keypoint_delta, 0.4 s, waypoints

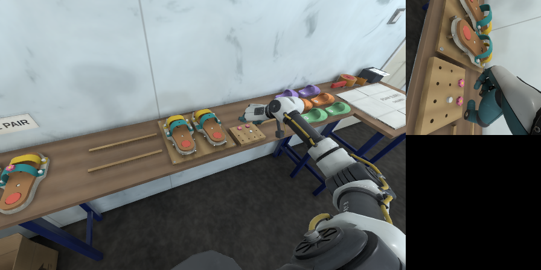R 245 522 619, 9 84 53, -98 -1 18, 14, tips 17 27 107, 17 67 108, 6 43 74, -10 40 66, -22 39 60. Base. Head -30 40. Camera 583, 3 71 71, 100 -4 0

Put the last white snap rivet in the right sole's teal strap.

R517535495500498503491498500t500500500i500500500m500500500r500500500l500501499 B500501500 E501500
